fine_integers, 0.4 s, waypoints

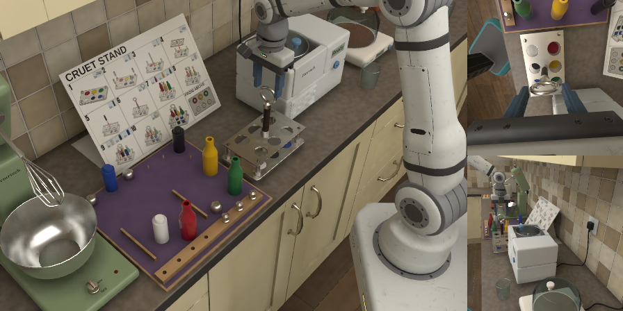R 366 -383 231, 0 0 -100, 74 -67 0, 56. Base. Camera 449 650 1011, 0 -71 -70, -100 -1 1
36631,-38251,23146,-28675,-12769,54,5579,0,0,0

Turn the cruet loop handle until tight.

36576,-38331,23115,-19360,-24666,58,5579,8,-1,0
